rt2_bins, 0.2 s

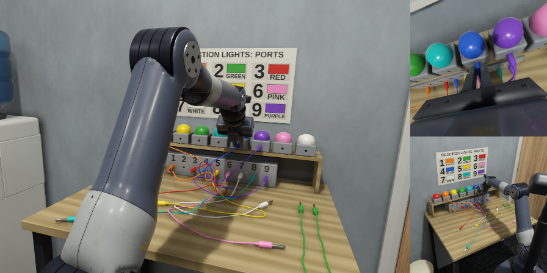R 724 -74 974, 69 -1 -72, -1 -100 0, 13. Base. Camera -175 -219 1175, 94 28 -20, 29 -96 3

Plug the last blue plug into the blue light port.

0 128 128 128 128 129 128 196 128 128 128
